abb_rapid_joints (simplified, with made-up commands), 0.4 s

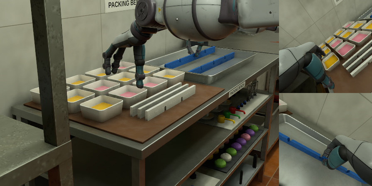R joints 56 42 -41 79 45 -66 26, 831 -357 59, -4 5 -100, 100 -4 -4, 5, tips 22 46 153, 30 71 154, 6 72 154. L joints 31 87 -30 107 75 -39 12, 622 535 178, 13 -1 -99, -97 19 -13, 111, tips 21 8 153, 30 -123 155, 5 -124 154. Torso joints 558. Base. Camera -26 1367 479, 55 -77 -32, -81 -58 0
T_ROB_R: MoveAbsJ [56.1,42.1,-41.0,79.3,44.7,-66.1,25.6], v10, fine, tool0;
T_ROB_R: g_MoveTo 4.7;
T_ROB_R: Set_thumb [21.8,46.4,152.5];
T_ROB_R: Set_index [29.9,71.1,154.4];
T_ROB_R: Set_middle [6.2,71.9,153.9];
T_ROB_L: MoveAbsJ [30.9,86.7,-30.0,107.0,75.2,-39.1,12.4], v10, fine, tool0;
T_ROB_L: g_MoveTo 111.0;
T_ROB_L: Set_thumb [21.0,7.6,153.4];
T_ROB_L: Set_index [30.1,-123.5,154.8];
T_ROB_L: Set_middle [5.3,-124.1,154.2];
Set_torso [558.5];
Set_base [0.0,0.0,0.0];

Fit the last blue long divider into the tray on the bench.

T_ROB_R: MoveAbsJ [55.0,41.6,-41.1,78.4,44.1,-64.4,25.5], v50, fine, tool0;
T_ROB_R: g_MoveTo 0.0;
T_ROB_R: Set_thumb [23.7,65.9,145.3];
T_ROB_R: Set_index [29.7,57.8,148.8];
T_ROB_R: Set_middle [6.0,65.4,150.6];
T_ROB_L: MoveAbsJ [30.8,86.7,-30.0,107.0,75.3,-39.1,12.4], v10, fine, tool0;
Set_base [-0.1,0.0,0.0];
